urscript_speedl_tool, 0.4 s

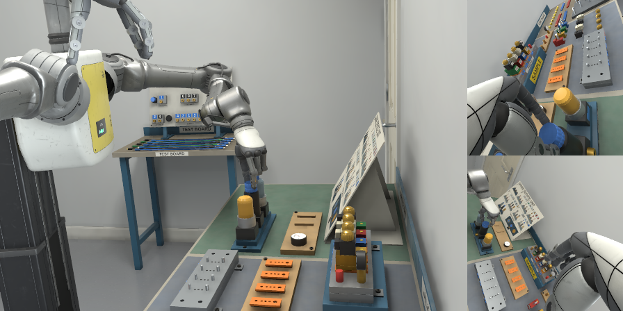R -216 13 856, 0 100 0, 93 0 36, 104, tips 9 -10 133, 25 112 135, 7 113 135, -11 113 131. L 15 386 1265, 2 100 0, -37 1 93, 18, tips 14 -26 134, 17 -72 135, 7 -47 70, -11 -45 63. Base. Camera 535, -2 24 97, 100 8 0

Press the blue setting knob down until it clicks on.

speedl(in_tool([0.000, -0.001, 0.000, 0.00, 0.00, 0.00]), a=5) # right
rq_move(0) # right
set_thumb([0.000, 0.000, 0.000]) # right
set_index([0.000, 0.000, 0.000]) # right
set_middle([0.000, 0.000, 0.000]) # right
set_ring([0.000, 0.000, 0.000]) # right
speedl(in_tool([-0.002, -0.001, 0.000, 0.00, 0.00, -0.04]), a=5) # left
rq_move(205) # left
set_thumb([-0.002, 0.011, -0.001]) # left
set_index([-0.001, -0.011, 0.001]) # left
set_middle([0.000, 0.000, 0.000]) # left
set_ring([0.000, 0.003, 0.001]) # left
set_base([0.000, 0.000, 0.000])
